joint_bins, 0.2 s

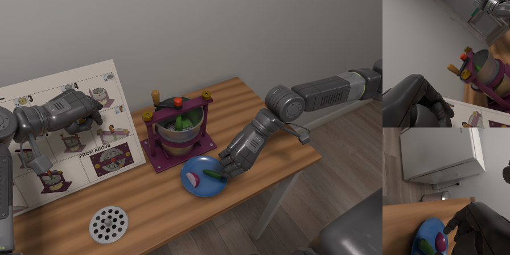R joints 76 39 -88 119 88 -44 -64, 358 14 76, 40 30 -87, -61 79 0, 19, tips 15 23 124, 15 71 126, 6 43 74, -10 40 66, -21 39 60. L joints 61 57 -43 78 124 -67 -74, 554 284 201, 32 -39 -87, -17 87 -45, 0, tips 21 -44 80, 18 -48 125, 7 -44 75, -10 -40 66, -22 -39 60. Torso joints 269. Base. Camera 73 301 666, 57 -34 -75, -48 -87 2

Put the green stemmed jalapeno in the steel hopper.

124 127 127 125 126 130 125 50 128 128 128 128 128 128 128 128 128 128 128 128 128 128 128 128 128 128 128 128 128 128 0 128 128 128 128 128 128 128 128 128 128 128 128 128 128 128 128 128 128 128
